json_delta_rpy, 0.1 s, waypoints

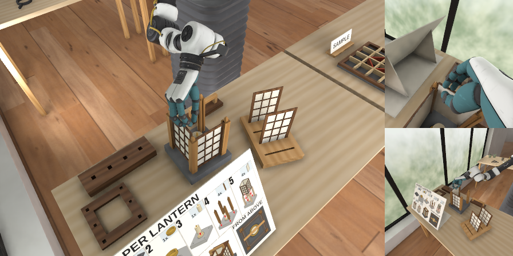R 525 -599 248, 42 -10 -90, 7 -99 14, 8, tips 17 40 122, 22 60 124, 2 66 125, -10 41 66, -21 39 59. Base. Camera 897 -908 833, -47 39 -79, 67 74 -3

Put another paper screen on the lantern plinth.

{"arm": {"position": {"x": 20.3, "y": 52.1, "z": 6.8}, "rotation": {"roll": -0.1, "pitch": 10.4, "yaw": 9.9}, "grip": 0.05, "thumb": {"thumb_x": 0.0, "thumb_y": -5.0, "thumb_z": 1.0}, "index": {"index_x": 0.0, "index_y": -1.8, "index_z": 0.1}, "middle": {"middle_x": 2.2, "middle_y": -9.1, "middle_z": -2.8}, "ring": {"ring_x": -0.2, "ring_y": 0.9, "ring_z": -1.6}, "little": {"little_x": -0.2, "little_y": 0.0, "little_z": 0.2}}, "base": {"forward": -0.1, "left": -0.3, "turn_left": 0.0}}
